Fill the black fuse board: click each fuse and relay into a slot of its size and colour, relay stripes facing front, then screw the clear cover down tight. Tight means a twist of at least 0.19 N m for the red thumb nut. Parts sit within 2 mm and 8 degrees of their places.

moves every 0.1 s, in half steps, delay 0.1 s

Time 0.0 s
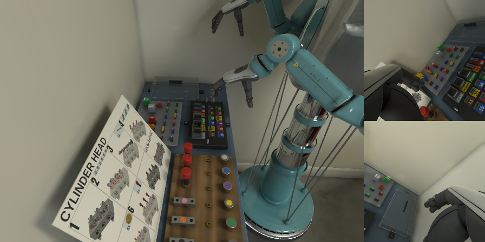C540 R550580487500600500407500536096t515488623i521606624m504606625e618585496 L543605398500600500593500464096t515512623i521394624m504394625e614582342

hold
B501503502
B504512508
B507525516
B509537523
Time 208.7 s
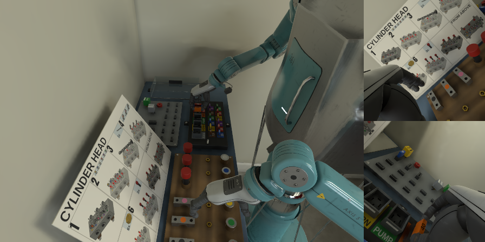C540 R520651449496600500401496510011t515530624i515567625m506545563e607595488 L525627316503600500600497492096t515512623i521394624m504394625e609601282

R504524502
R504526502
R503516501
hold
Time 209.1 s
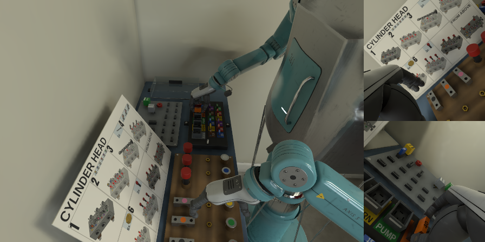C540 R521654449496600500401496510011t515530624i515567625m506545562e607595487 L525627316503600500600497492096t515512623i521394624m504394625e609601282

hold
hold
R503510501t506539481i508460480
R506512501t506540480i508459479
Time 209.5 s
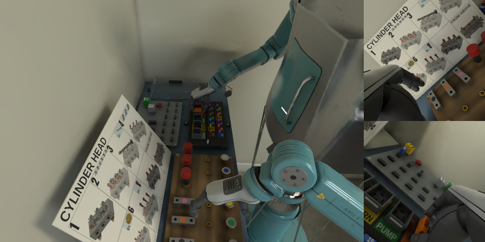C540 R521654449496600500401496510011t515530624i515567625m506545562e607596487 L525627316503600500600497492096t515512623i521394624m504394625e609601282

R506516501i508459478
R506518501t506540480
hold
hold
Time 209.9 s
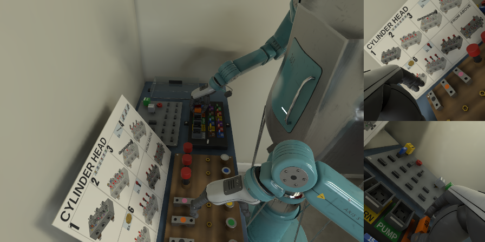C540 R521654449495600500401495510011t515530624i515567625m506545562e607596487 L525627316503600500600497492096t515512623i521394624m504394625e609601282

R504520502
R504522502
R504526502t506541479i508459479
R504528502
hold
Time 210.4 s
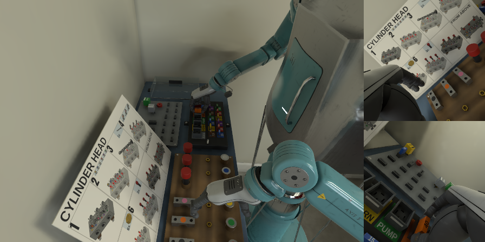C540 R521655449495600500401495510011t514530624i515566625m506545562e608596487 L525627316503600500600497492096t515512623i521394624m504394625e609601282

R504528502
hold
hold
R503514501t503522492i504478492e497498502
R500500500t500501500i500499500
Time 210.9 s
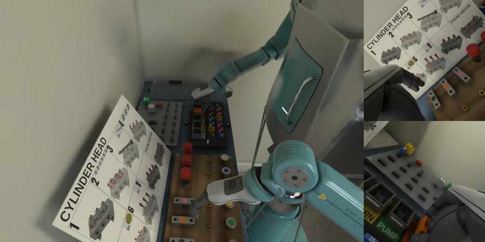C540 R521654449495600500401495510010t514530624i515566625m506545562e607595487 L525627316503600500600497492096t515512623i521394624m504394625e609601282

R500496500t500499500i500501500
R500494500t500499500i500502500
R500484500t500499500i500501500
R498472501t500498500i500501500
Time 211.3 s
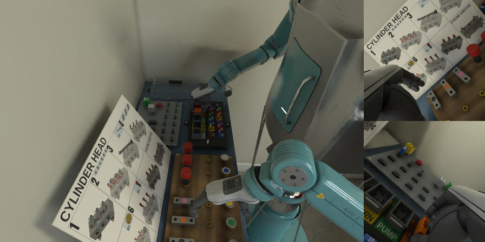C540 R521654449497600500401497511015t514528624i515570625m506545562e607595488 L525627316503600500600497492096t515512623i521394624m504394625e609601282

R491456504t501491500i500505500m500499504
R477446509t501491500i500506500m500499506
R446460517504502499500i500504500
R417480528508502497500t500499500i500499500m500500506
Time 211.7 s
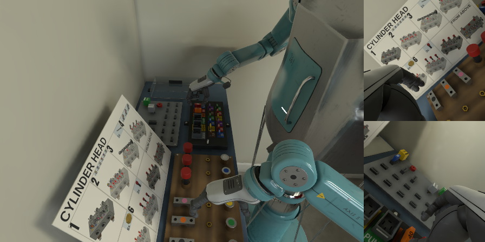C540 R517644450496600501401496511025t515520624i515574625m506544567e604593490 L525627316503600500600497492096t515512623i521394624m504394625e609601282

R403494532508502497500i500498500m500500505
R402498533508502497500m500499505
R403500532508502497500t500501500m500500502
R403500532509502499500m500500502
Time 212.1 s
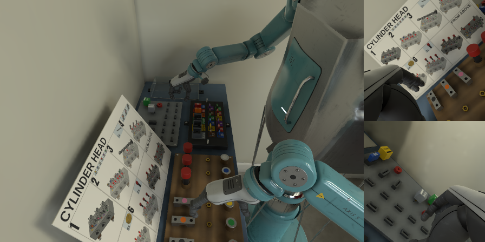C540 R494643458500600507401499513023t515520624i515573625m506544573e584595485 L525627316503600500600497492096t515512623i521394624m504394625e609601282

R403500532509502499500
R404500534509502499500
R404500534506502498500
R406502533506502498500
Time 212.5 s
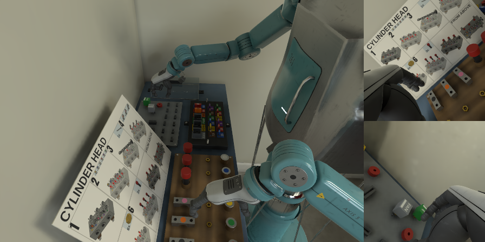C540 R476643465501599513401500514023t515520624i515573625m506544574e571593480 L525627316503600500600497492096t515512623i521394624m504394625e609601282

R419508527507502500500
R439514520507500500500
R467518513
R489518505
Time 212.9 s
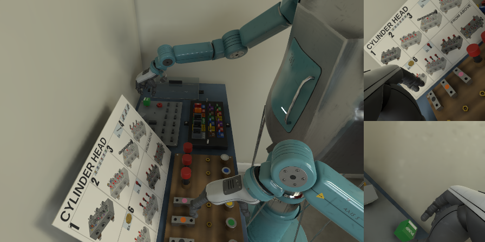C540 R461645471503599517401501514023t515520624i515573625m506544574e554587471 L525627316503600500600497492096t515512623i521394624m504394625e609601282

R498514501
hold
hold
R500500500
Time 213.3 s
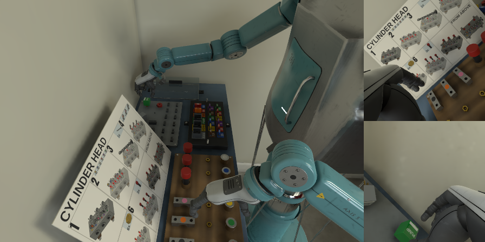C540 R460647471503599517401500514023t515520624i515573625m506544574e554588470 L525627316503600500600497492096t515512623i521394624m504394625e609601282

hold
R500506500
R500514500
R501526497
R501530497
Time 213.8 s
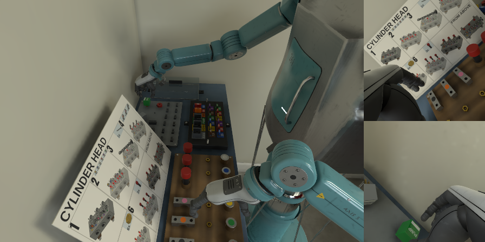C540 R460649471503599517401500514023t515520624i515573625m506544574e554588469 L525627316503600500600497492096t515512623i521394624m504394625e609601282

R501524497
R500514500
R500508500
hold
